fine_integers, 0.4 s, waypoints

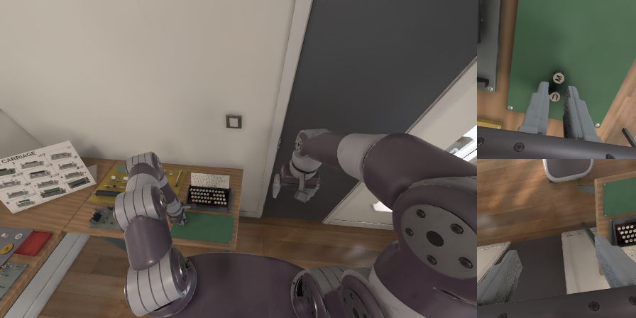R 321 -139 442, 0 0 -100, 0 100 0, 94. L 360 346 25, 0 0 -100, -100 -5 0, 22. Base. Camera 20 8 929, 67 6 -74, 9 -100 0
32106,-13868,44199,2,-31400,13,9400,36043,34602,2520,22776,-21567,26,2200,0,0,0

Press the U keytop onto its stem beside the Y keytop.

32163,-13854,44176,0,-31399,6,9400,36066,34569,1835,22752,-21550,12,1000,-4,-1,-1
